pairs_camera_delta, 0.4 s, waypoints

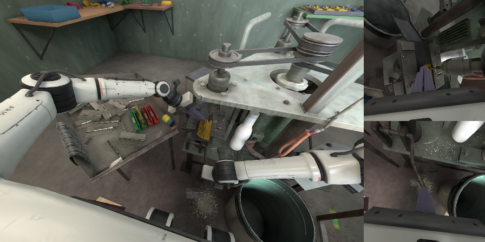R 152 277 616, 7 48 88, 97 18 -18, 0. L 98 -14 643, 70 42 57, 71 -31 -63, 1. Head 15 48. Camera 1080, 0 -67 -74

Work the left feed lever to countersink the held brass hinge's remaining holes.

R: position x=+1 y=-3 z=-3 rotation rx=+0.3 ry=-0.1 rz=+0.2 | L: position x=+2 y=-19 z=+19 rotation rx=-0.1 ry=-0.1 rz=+0.0 grip=-1
